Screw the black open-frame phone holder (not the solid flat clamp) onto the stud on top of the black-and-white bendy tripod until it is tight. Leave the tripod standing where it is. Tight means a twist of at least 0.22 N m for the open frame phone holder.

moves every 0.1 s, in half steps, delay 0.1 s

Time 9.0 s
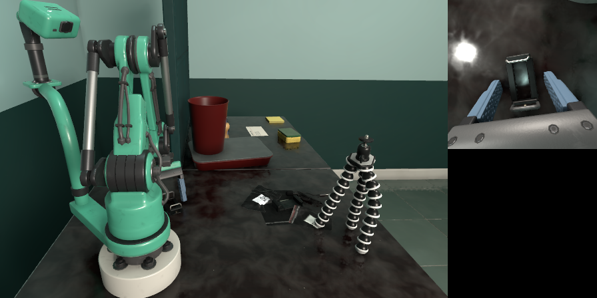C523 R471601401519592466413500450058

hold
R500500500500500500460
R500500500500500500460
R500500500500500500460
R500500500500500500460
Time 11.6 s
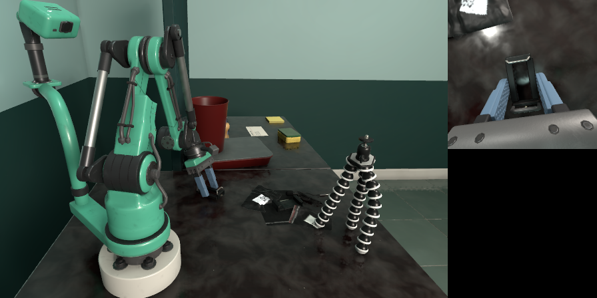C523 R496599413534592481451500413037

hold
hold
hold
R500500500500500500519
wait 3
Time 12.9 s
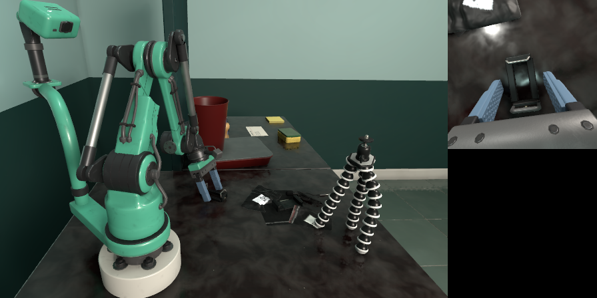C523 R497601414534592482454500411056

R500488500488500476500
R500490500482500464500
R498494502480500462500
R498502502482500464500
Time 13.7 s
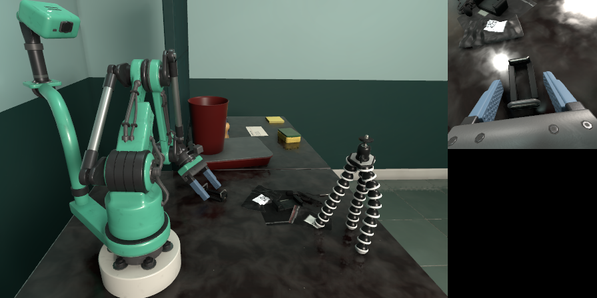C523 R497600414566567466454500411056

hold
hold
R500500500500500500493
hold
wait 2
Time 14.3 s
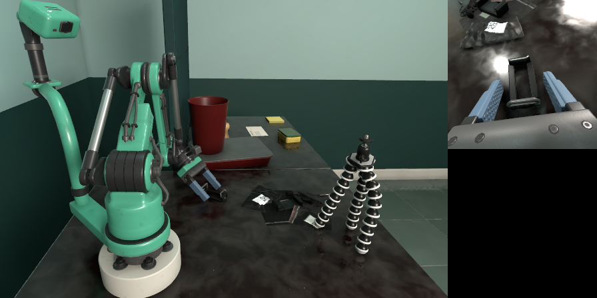C523 R497600414567566466454500411056

R500500500500500500493
hold
R500500500500500500493
hold
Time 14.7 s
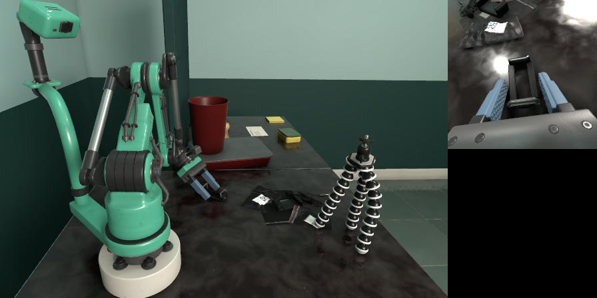C523 R497600414567566466454500411037

R500500500500500500493
hold
R500500500500500500493
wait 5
R500498500502500502500
R500482500506502511500
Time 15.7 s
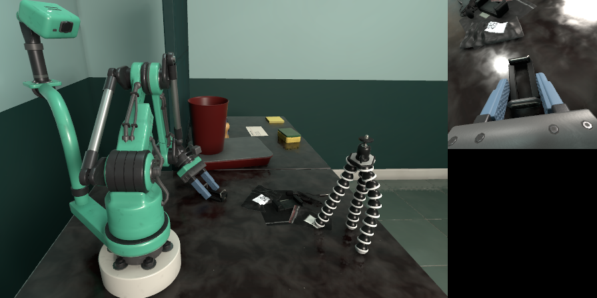C523 R497600414567566466454500411037

R500466500512504524500
R500462498522508538500
R501466496530510550500
R501476496535508557500
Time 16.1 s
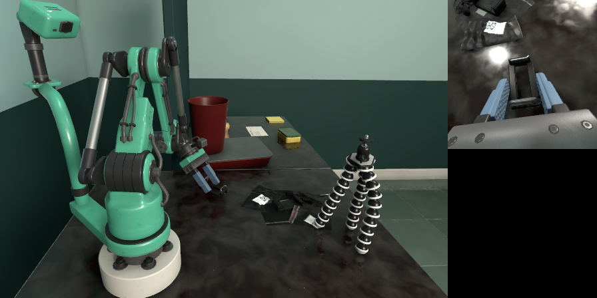C523 R497595414554579470451500413037

R500484498535508557500
R500488500535508555500
R500490500535508553500
R500492500537508553500
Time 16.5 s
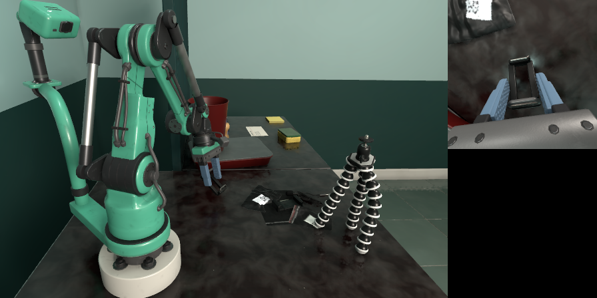C523 R497590413509599494445500416037

R500494500539508554500
R500496500539508554500
R500496502540508552500
R500500502535508545500
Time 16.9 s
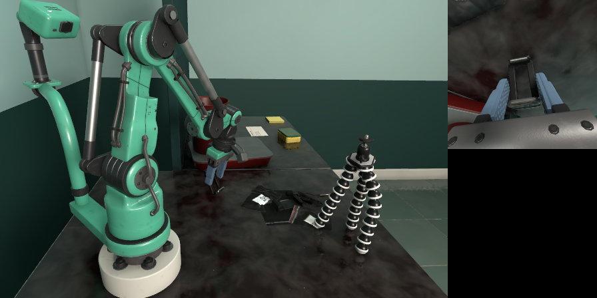C523 R497589413471593522440500420037

R502506500530506538500
R502512500521504528500
R500516500515502519500
R500512500
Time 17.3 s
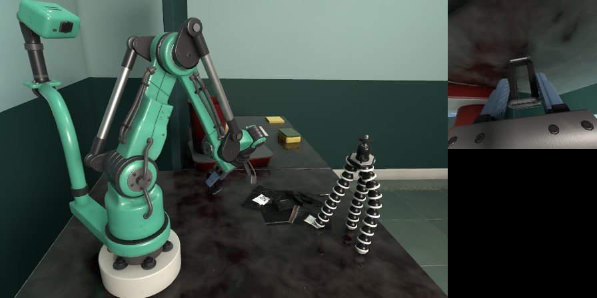C523 R497590413451577540437500423037

R500504500502500502500
hold
hold
R500502500
R500506500
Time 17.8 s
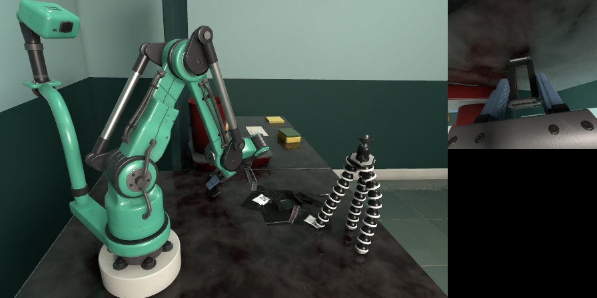C523 R497591413449575542437500422037

R500508500
R500508500
R500508500
R500508500
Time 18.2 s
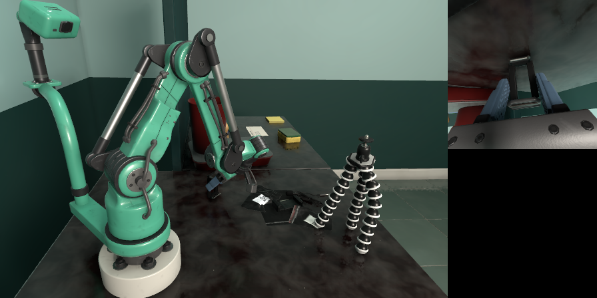C523 R497593413449575542437500423037

R500500500
hold
hold
hold
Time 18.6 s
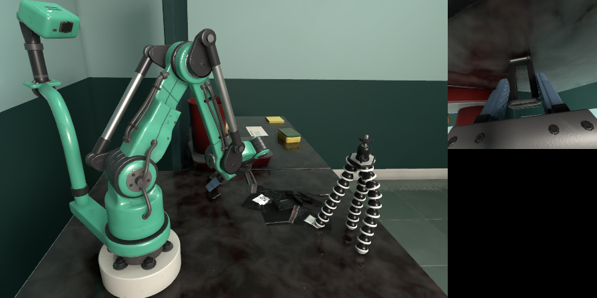C523 R497593413449575542437500423037

hold
hold
R500500500500500500515
hold
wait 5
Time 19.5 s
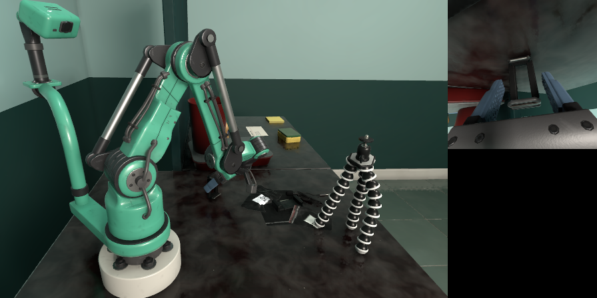C523 R497593413449575542437500423052

hold
R500502500498500498500
R500506502492500490500
R498512502483500479500
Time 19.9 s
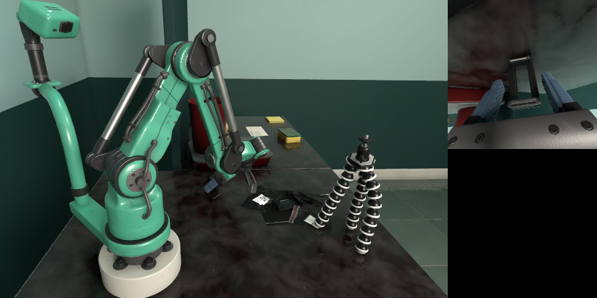C523 R497593413449576541437500423052

R498518500473500469500
R498522500468500462500
R500522502466500460500
R500520502466500460500
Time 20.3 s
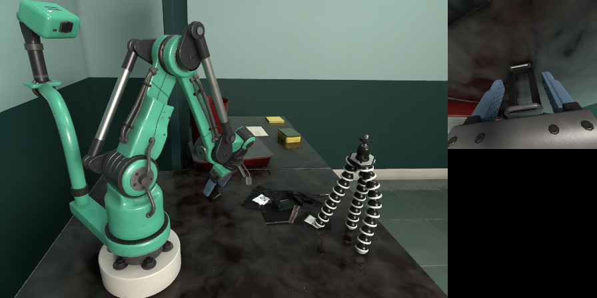C523 R497597414470592524437500422052

R500518500468500462500
R500516500473500469500
R500512500482500477500
R498506500489500484500
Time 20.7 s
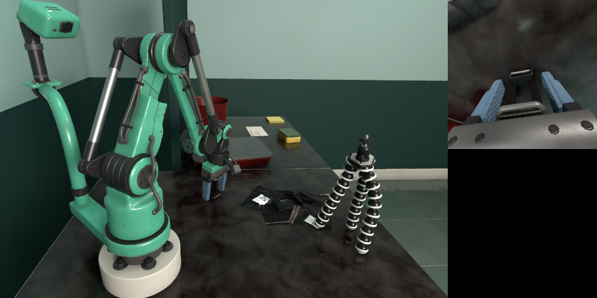C523 R497601414495600504437500423052

R500502500
hold
hold
R500500500500500500460
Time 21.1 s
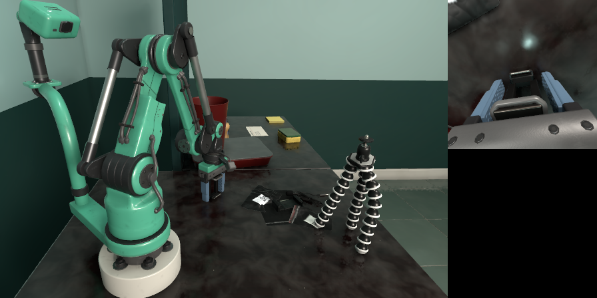C523 R497602414500600501437501423052

R500500498500500500460
R500500498500500500460
R502500498500500502460
R502500500500500502490
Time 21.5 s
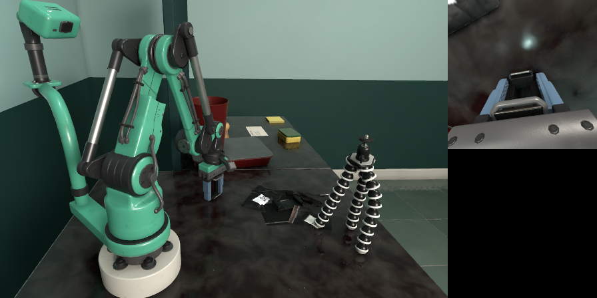C523 R497602414500600500437501423037

R500500500500500500490
R498500500500500500490
hold
R500496500
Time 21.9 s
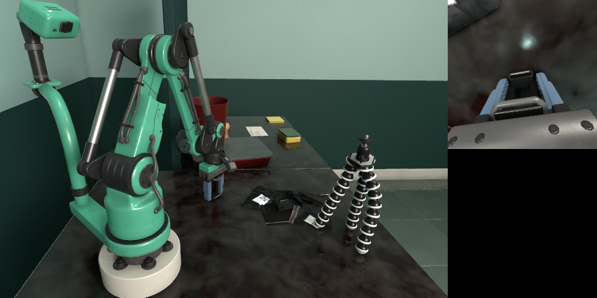C523 R497602413500600500437500423037

R505476497
R510452492500498500500
R526430478500494500500
R543418465500490498500
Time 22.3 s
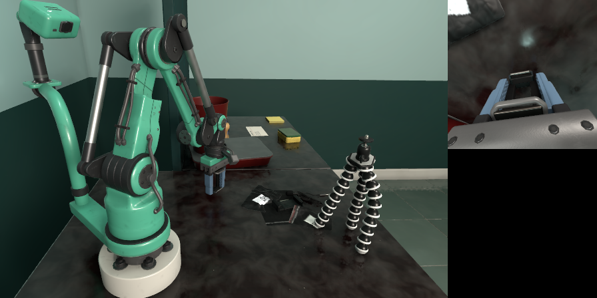C523 R500592411499600500438500421037

R555418455498486498500
R562422448498484500500
R567426445500484500500
R569428443500484500500
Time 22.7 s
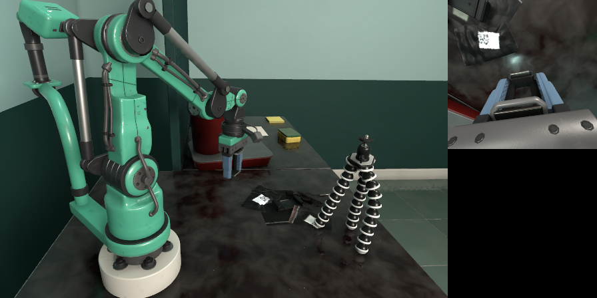C523 R512576401500600500447500415037

R569432443500484500500
R569434443500482500500
R573434442498482498500
R573436444498482498500
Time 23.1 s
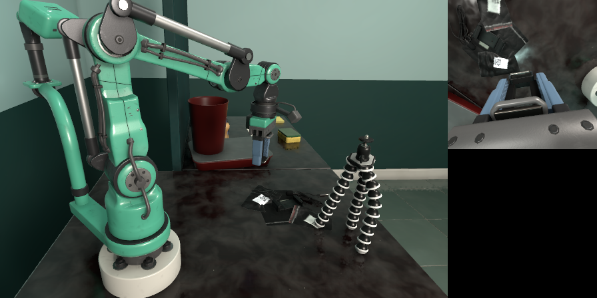C523 R525563391499600501457500410037

R575434444500480500500
R574436446500478500500
R578436449500474500500
R577440455500472498500
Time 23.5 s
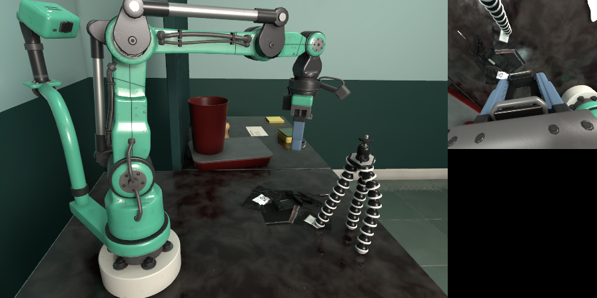C523 R543547378499600500473500404037

R573446466498470498500
R565456477498470500500
R550472491500472500500
R535484500500476500500
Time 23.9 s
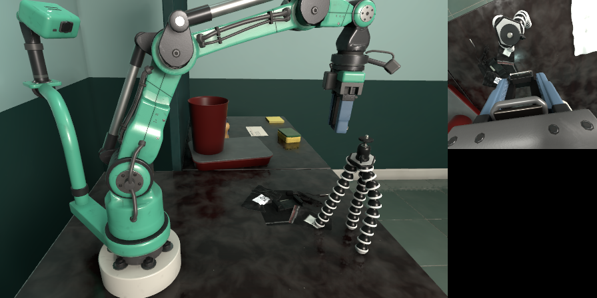C523 R556538373499600500492500400037

R520492503
R508498501500496500500
hold
hold
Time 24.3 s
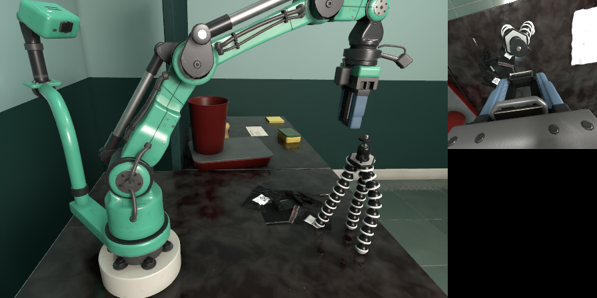C523 R559537373500600500501500400037

R513504498500502498500
R525510496501502496500
R531512497
R531510497
R527508499
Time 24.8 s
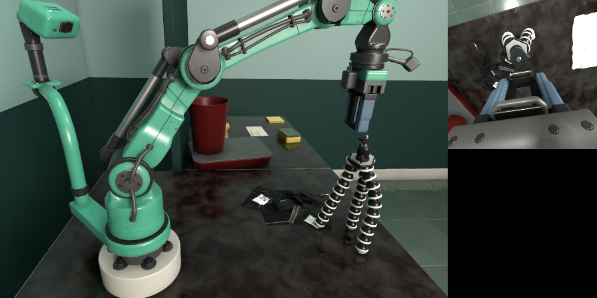C523 R564538373501600500500500400037

R522508500
R516508501
R510506500
hold
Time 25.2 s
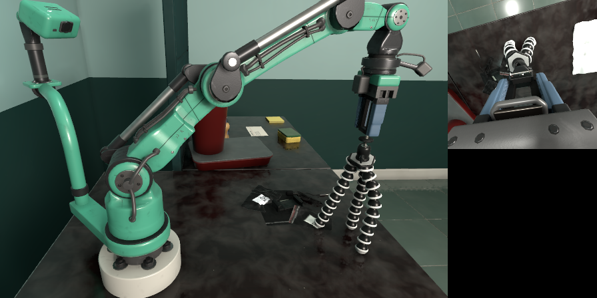C523 R568540373501600500500500400037

R502500500
hold
hold
R500502500
